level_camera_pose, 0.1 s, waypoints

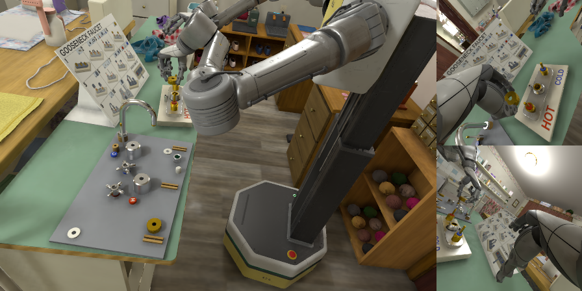R -132 448 1217, -40 79 -47, -52 -62 -59, 104, tips 9 -10 133, 25 112 135, 6 113 135, -11 113 131. L -104 461 866, 0 100 0, 84 -1 -54, 29, tips 15 -28 134, 26 -74 136, 7 -74 135, -11 -46 60. Base. Camera 1479, 8 66 75, 99 -12 0
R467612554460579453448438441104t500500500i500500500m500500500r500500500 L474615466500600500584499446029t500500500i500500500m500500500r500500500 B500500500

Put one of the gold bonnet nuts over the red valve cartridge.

L475629469500600500583500445014t501482495i498510497m499507497
